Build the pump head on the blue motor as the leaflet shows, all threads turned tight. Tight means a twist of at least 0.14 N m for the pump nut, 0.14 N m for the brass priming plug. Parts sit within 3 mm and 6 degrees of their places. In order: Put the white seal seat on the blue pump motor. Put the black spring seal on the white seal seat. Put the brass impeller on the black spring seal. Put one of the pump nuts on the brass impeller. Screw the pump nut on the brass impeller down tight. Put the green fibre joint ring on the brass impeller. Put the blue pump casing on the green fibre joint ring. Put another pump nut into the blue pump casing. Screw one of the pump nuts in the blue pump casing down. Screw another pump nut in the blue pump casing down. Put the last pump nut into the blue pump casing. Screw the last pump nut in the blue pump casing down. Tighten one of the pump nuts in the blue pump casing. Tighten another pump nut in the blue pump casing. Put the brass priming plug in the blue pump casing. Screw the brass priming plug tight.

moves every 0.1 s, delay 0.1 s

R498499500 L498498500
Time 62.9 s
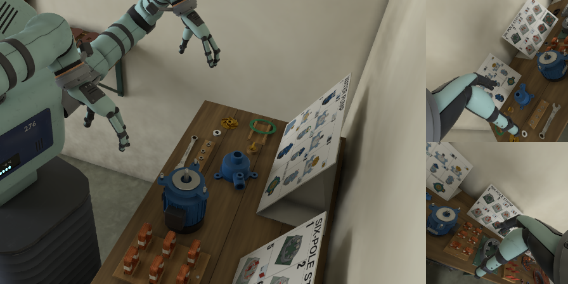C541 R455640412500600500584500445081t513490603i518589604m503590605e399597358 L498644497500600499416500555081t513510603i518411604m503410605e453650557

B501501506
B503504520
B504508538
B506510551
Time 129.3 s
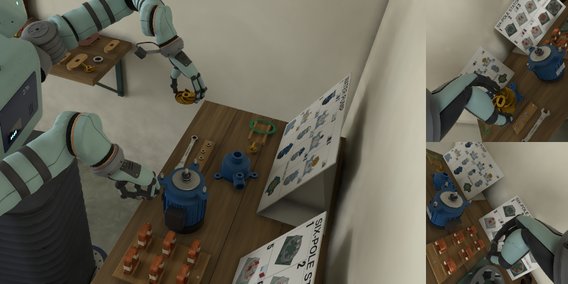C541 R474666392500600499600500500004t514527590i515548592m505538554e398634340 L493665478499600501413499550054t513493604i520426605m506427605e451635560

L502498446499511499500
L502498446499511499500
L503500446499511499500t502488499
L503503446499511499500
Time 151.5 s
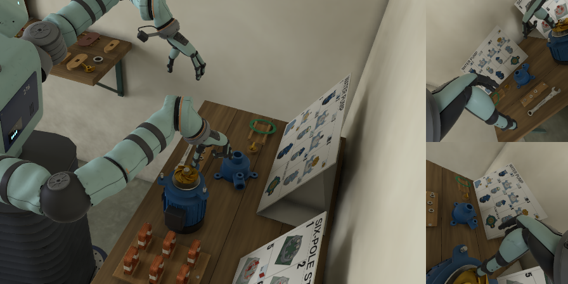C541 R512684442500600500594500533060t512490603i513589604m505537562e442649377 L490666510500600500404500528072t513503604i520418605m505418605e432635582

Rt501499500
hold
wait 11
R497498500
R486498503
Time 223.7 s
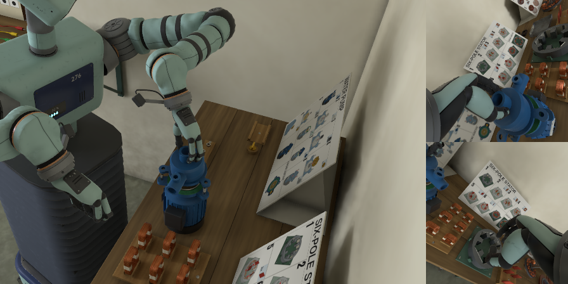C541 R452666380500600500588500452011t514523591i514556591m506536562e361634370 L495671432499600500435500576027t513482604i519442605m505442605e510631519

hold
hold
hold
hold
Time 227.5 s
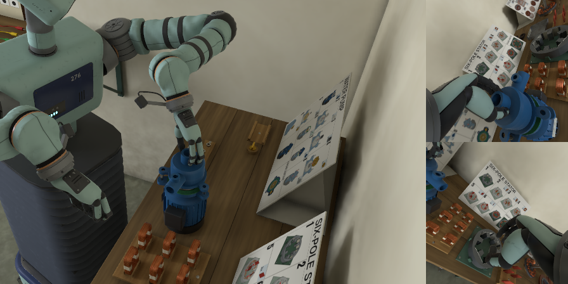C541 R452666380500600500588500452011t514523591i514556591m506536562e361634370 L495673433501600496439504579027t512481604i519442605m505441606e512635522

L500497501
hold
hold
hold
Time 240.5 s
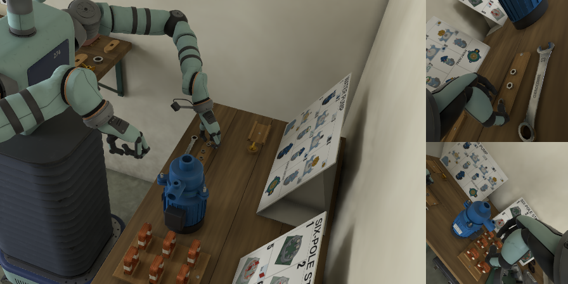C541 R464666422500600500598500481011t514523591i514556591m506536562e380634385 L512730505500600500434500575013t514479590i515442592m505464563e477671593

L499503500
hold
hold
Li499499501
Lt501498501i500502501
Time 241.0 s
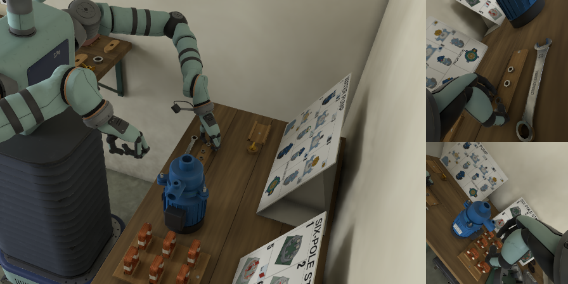C541 R464666422500600500598500481011t514523591i514556591m506536562e380634385 L512731505500600500434500576013t514479590i514443591m505464563e477671593

Lt500495501i500504501
hold
Lt500496500i500505501
Li501505500
Li501505500
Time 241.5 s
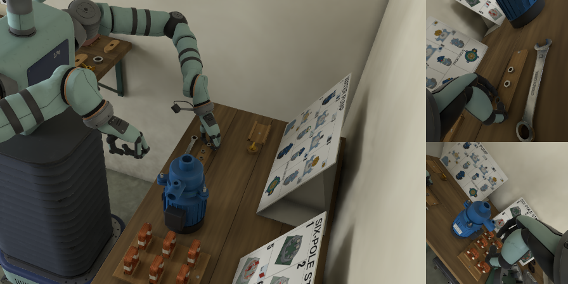C541 R464666422500600500598500481011t514523591i514556591m506536562e380634385 L512731504500600500434500576006t514474591i515447592m505464563e477671593

Lt500498499i500505500
Lt500502500i499500500m500500499
Lt500500499i500501499m500500498
Lt501498499i501502499m500500497
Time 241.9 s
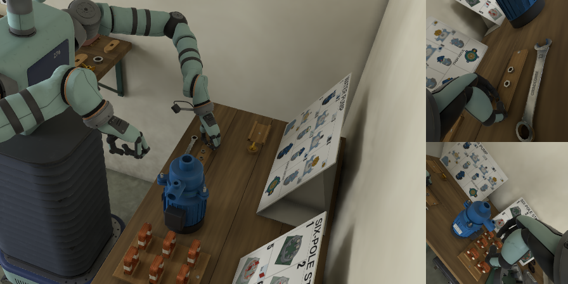C541 R464666422500600500598500481011t514523591i514556591m506536562e380634385 L512731504500600500434500576004t514474590i515451591m505464562e477671593

Lt501497499
Lt501497499i501503500m500500497
Lt500497499m500500497
Lt500497499i500503499
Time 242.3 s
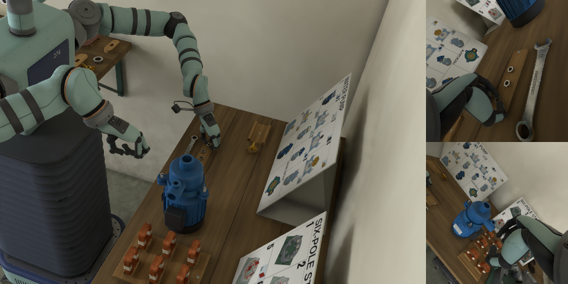C541 R464666422500600500598500481011t514523591i514556591m506536562e380634385 L512731505500600500434500576004t515473590i516451591m505464559e477671593

Lm500500497
Rt500498500i500502500
L499496501
L499493501i500503499m500499498
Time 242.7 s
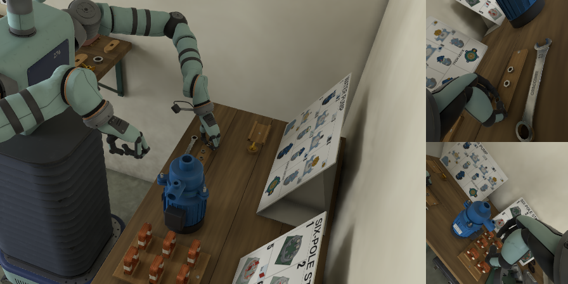C541 R464666422500600500598500481012t514522591i514557591m506536562e380634385 L512731504500600500434500576003t515473590i516451591m505463556e477671593

L499490500
L499486500
L499473501
L499460501
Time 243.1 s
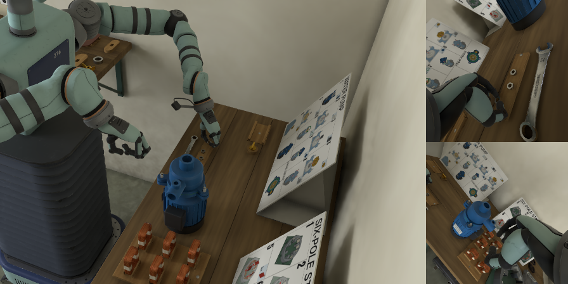C541 R464666422500600500598500481014t514521591i514558592m506536562e380634385 L512726504500600500434500575004t515473590i515451591m505462554e477667593

L499452500
R501499504 L499447500
R511501519500496500500 L499446501500497500500
R522502535500492500500 L500447501500493500500
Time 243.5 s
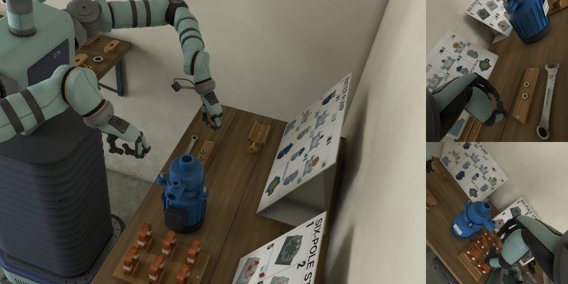C541 R465666424500600500598500481014t514521591i514558592m506536562e384635386 L512704504500600500434500575004t515473590i515451591m505462554e477655594

R528503544500491500500 L500447501500492500500
R530504546500492499500 L499447502500492500500
R530504546500492499500 L497447505500491500500
R528503546500491499500 L495449510500491500500
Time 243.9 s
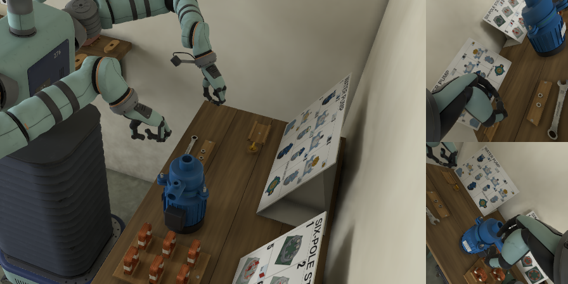C541 R477668443499600499600501494014t514521591i514558592m506536562e405636393 L512681505501600500425501566004t515473590i515451591m505462554e476642593

R528503547500491499500 L492459521500492500500
R529504547501491499500 L489471532500492500500
R529505547501491499500 L486484542500492501500
R529508546500491499500 L483493549501492501500
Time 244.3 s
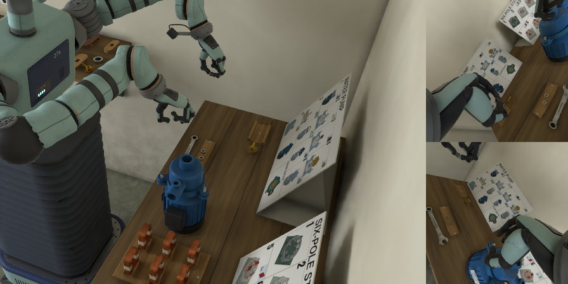C541 R490670463499600500600501508014t514521591i514558592m506536562e422638406 L508666516501600499417501556004t514473590i515451591m505462554e469634604

R528515543500491498500 L484499546501492501500
R525523540501491498500 L487501538501492501500
R520534532501491499500 L492501521
R516542524501492499500 L496500505501499500500
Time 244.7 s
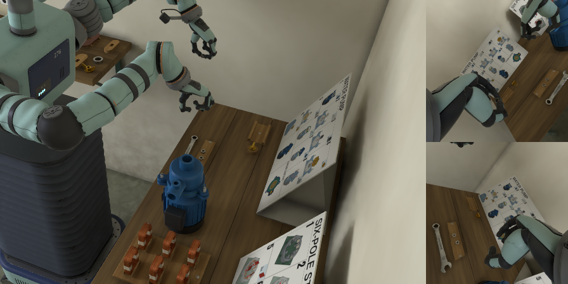C541 R502679483499600499598501522014t514521591i514558592m506536562e434646420 L502665534500600499411500546004t514473590i515451591m505462554e459633616

R511549514501492499500
R505553507500491499500
R501553503500491498500
R499552501501492499500
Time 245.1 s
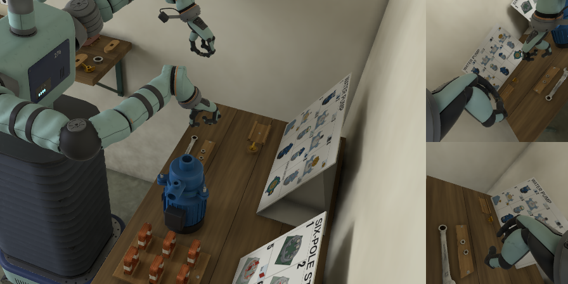C541 R507701489499600499594501534014t514521591i514558592m506536562e437662424 L502666534500600500411500546004t514473590i515451591m505462554e459633616

R498546500501495499500
R498538500
R498526499 Li501504498
R498513499500500500500
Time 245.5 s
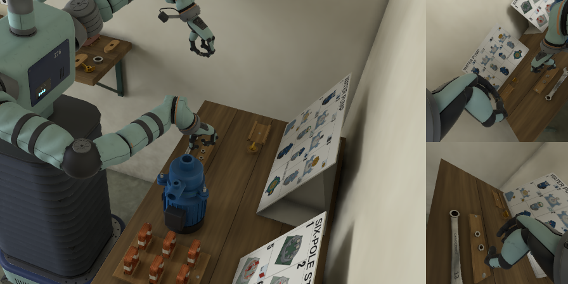C541 R506721489500600500592500540014t514521591i514558592m506536562e435673424 L502666535500600500411500546004t514473590i515451591m505462554e459633616

R498504499
R499500499
R499499500
hold
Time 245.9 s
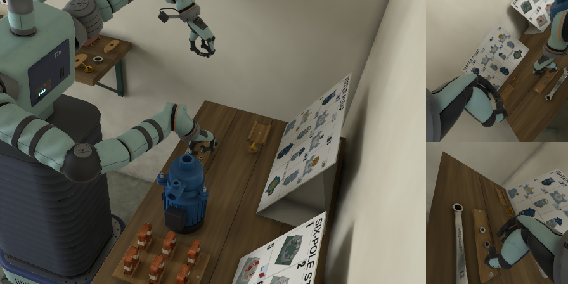C541 R506723489500600500592500540014t514521591i514558592m506536562e435674424 L502666535500600500411500546004t514473590i516452591m505462554e459633616

hold
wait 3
R498497499 L498498498
hold
hold
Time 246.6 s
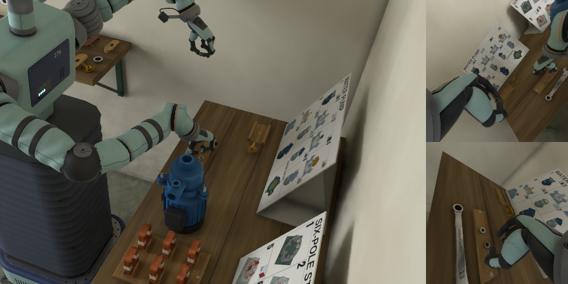C541 R506723489500600500592500540014t514521591i514558592m506536562e435674424 L502666534500600500411500546004t514473590i516452591m505462554e459633616

hold
R499499500500506500500
R499501500500512500500
R499510500500514499500
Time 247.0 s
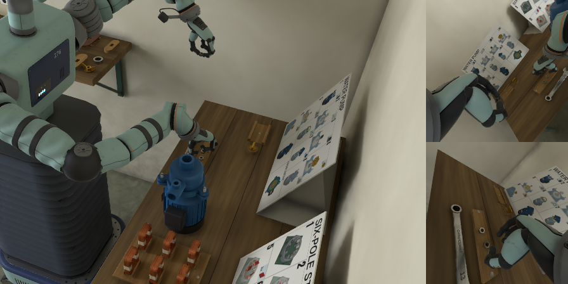C541 R506724489500600500595500532014t514521591i514558592m506536562e436674425 L502666534500600500411500546004t514473590i516452591m505462554e459633616

R499519500500513499500
R499516500500508500500
R498509499
R498503499
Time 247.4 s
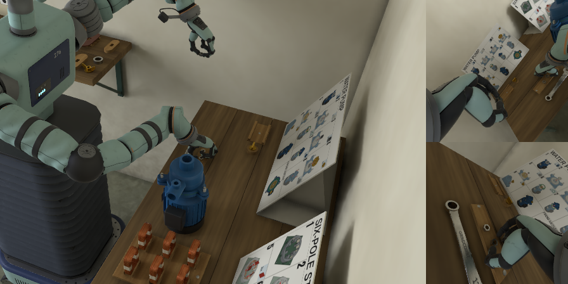C541 R507731489500600500598500519014t514521591i514558591m506536562e435678427 L502666534500600500411500546004t514473590i516452591m505462554e459633616

hold
hold
R499499499500500500500t501505500i500496501
hold
Ri500496501
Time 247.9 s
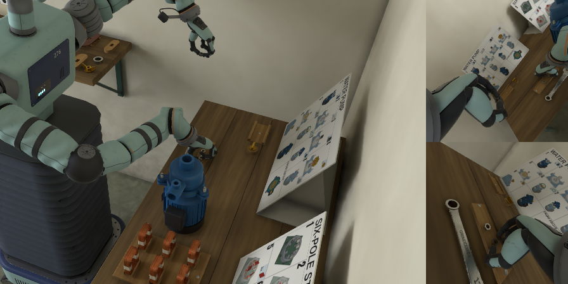C541 R507731489500600500598500519010t514524591i514555591m506536562e435678427 L502666534500600500411500546004t514473590i516452591m505462554e459633616

R498500500i500495500
Rt500501500i501495500
R498499499t500501500i501495500
Rt500502500i501496501
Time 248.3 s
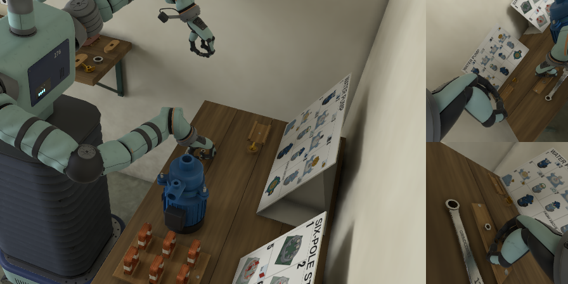C541 R506731489500600500598500519005t515526590i515550591m506536562e435678427 L501666534500600500411500546004t514473590i516452591m505462554e459633616

Rt500498500i499500500
Rt500501499i500499499m500500499
Rt500502498i500498498m500500497
Rt500504499i500497499
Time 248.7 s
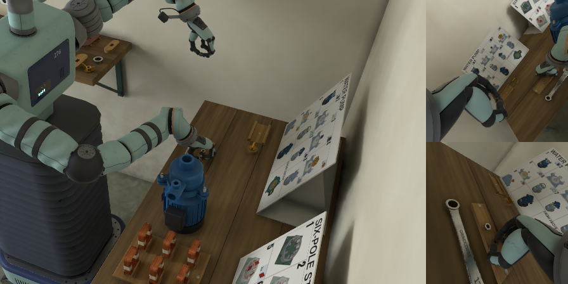C541 R506731489500600500598500519004t515526590i515549591m506536561e435678427 L502666534500600500411500546004t514473590i516452591m505462554e459633616

Rm500500497
Rm500500497
Ri501497499
Rt501503499i501496499m500500497
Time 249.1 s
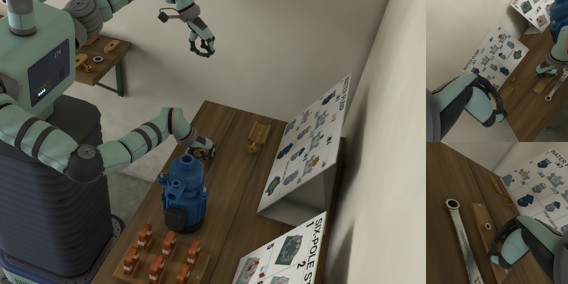C541 R506731489500600500598500519003t515527590i515549591m506536558e435678427 L501666534500600500411500546004t514473590i516452591m505462554e459633616

R499497500
R499495500
R499491500t500504499m500501498
R498488499
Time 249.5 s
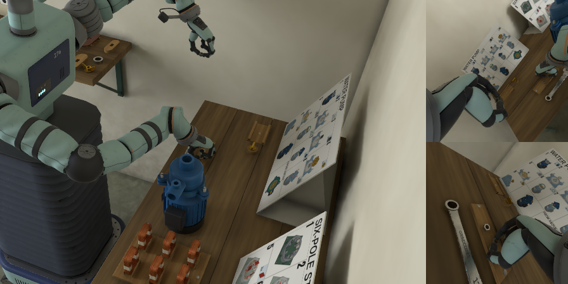C541 R507729489500600500598500519003t515527590i516549592m506536555e436677427 L502666534500600500411500546004t514473590i516452591m505462554e459633616

R498482499
R499472499
R499461500
R498451500
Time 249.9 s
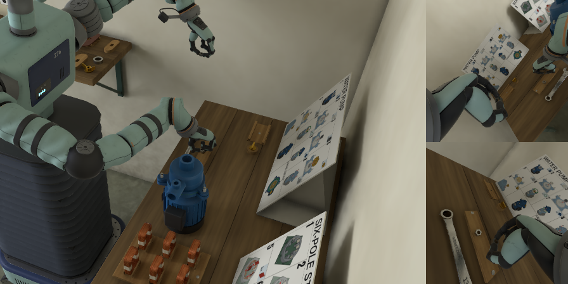C541 R507717489500600500598500519004t515527590i516549592m506537554e437671426 L502666534500600500411500546004t514473590i516452591m505462554e459633616

R498446500
R499445500
R499446499
R499446499
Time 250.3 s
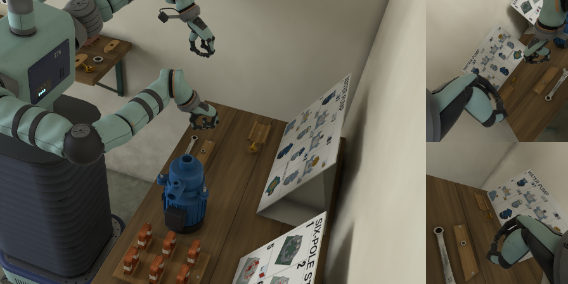C541 R507694489500600500598500519004t515527590i516549592m506537554e438657425 L501666534500600500411500546004t514473590i516452591m505462554e459633616

R497446498500502500500
R496446495500504500500
R492452489500505500500
R485461480500506500500
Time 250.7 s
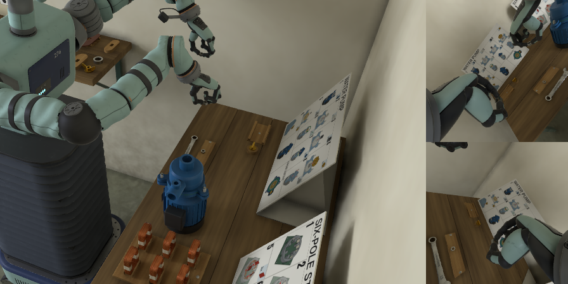C541 R505671487500600500599500514004t515527590i516549592m506537554e436643425 L502666534500600500411500546004t514473590i516452591m505462554e459633616

R478473470500507500500
R472484461500507500500
R469493455500506501500
R468499453500506501500
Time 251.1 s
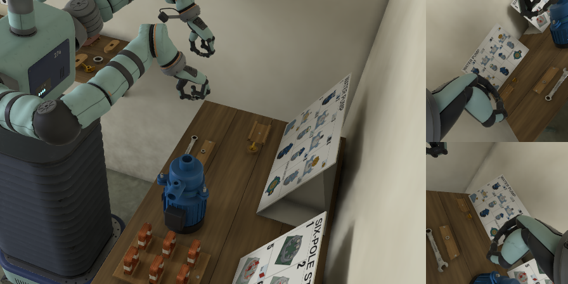C541 R494663471501600500600499504004t515527590i516549592m506537554e426638411 L501666534500600500411500546004t514473590i516452591m505462554e459633616

R468501454500506501500
R468501454499506501500
R468501454499507501500
R468502454500507501500
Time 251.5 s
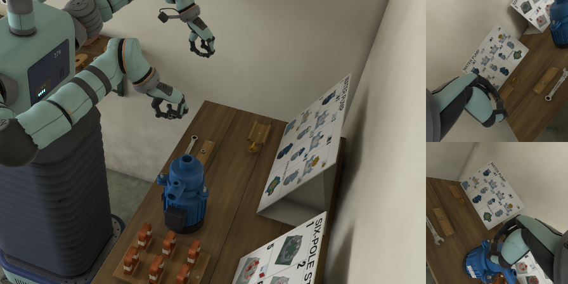C541 R481664450501600500600499495004t515527590i516549592m506537554e409637396 L501666534500600500411500546004t514473590i516452591m505462554e459633616

R468501454500506501500
R468501454500506502500
R470502457500506501500
R474502462500506501500
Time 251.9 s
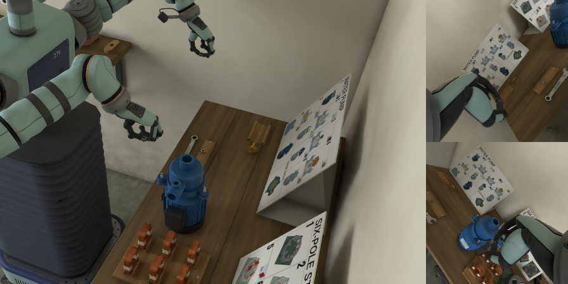C541 R468665430501600500599499485004t515527590i516549592m506537554e388638386 L501666534500600500411500546004t514473590i516452591m505462554e459633616

R482501474499505501500
R491500489499503501500
hold
hold
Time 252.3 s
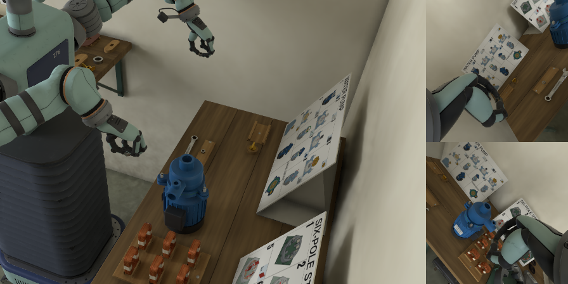C541 R463666423500600500598500481004t515527590i516549592m506537554e381637384 L501666534500600500411500546004t514473590i516452591m505462554e459633616

hold
hold
hold
hold
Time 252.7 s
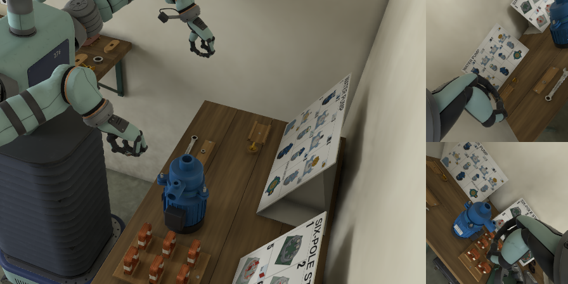C541 R463666423500600500598500481004t515527590i516549592m506537554e381637384 L501666534500600500411500546004t514473590i516452591m505462554e459633616

hold
B501499500
B506492500
B514480499
B521470499
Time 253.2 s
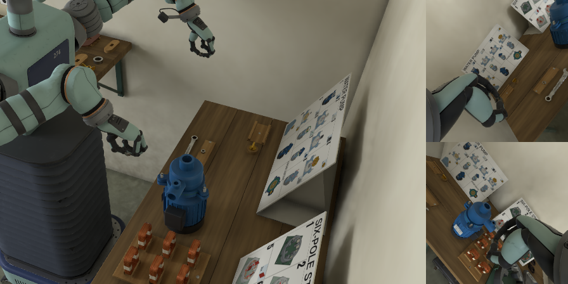C541 R464665422500600499598500481004t515527590i516549592m506537554e383637379 L502665533500600500411501546004t514473590i516452591m505462554e461633611

B523468499
B519473499
B511485499
Rt501504499i500496498
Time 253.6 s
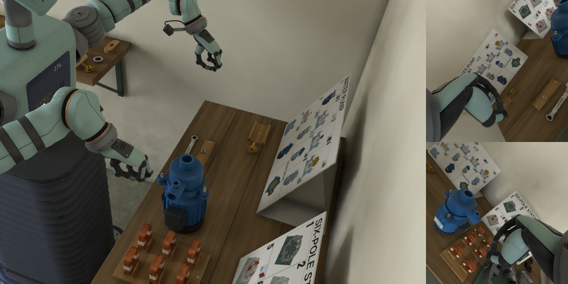C541 R469667402500600501598501480004t515527590i516549592m506537554e386637366 L508666513500600501411499546004t514473590i516452591m505462554e465633598

hold
hold
hold
hold
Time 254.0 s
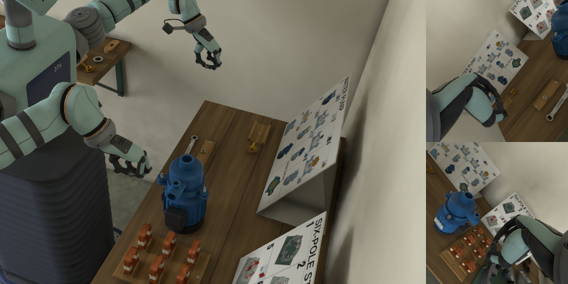C541 R468665407500600499598499480004t515527591i515549592m506537554e386637366 L506665518500600500411501546004t514473590i516452591m505462554e465633598

R501502494
hold
hold
hold
